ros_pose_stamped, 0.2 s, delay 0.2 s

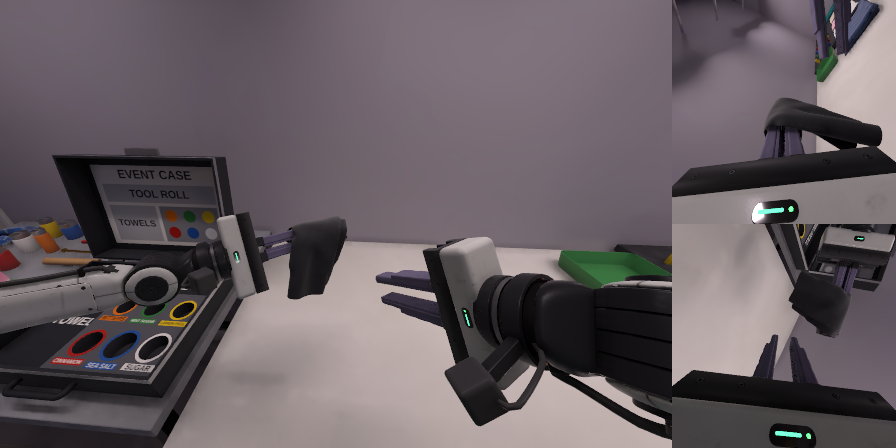R 426 -10 1129, 63 53 -57, 44 37 82, 22. L 506 121 1166, 64 -76 0, -39 -33 -86, 5. Base. Head 12 30. Camera 159 19 1393, 85 18 -50, 21 -98 0
right_pose: {position: {x: 0.4260, y: -0.0096, z: 1.1288}, orientation: {x: 0.375, y: 0.804, z: 0.418, w: 0.195}}
right_gripper: {position: 0.0225}
left_pose: {position: {x: 0.5056, y: 0.1205, z: 1.1664}, orientation: {x: -0.408, y: 0.577, z: -0.705, w: 0.060}}
left_gripper: {position: 0.0047}
base: {forward: 0.0000, left: 0.0000, turn_left: 0.000}
head: {pan: 0.209, tilt: 0.523}

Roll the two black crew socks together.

right_pose: {position: {x: 0.4260, y: -0.0097, z: 1.1289}, orientation: {x: 0.375, y: 0.804, z: 0.418, w: 0.195}}
left_pose: {position: {x: 0.5051, y: 0.1172, z: 1.1506}, orientation: {x: -0.488, y: 0.510, z: -0.707, w: -0.044}}
left_gripper: {position: 0.0004}
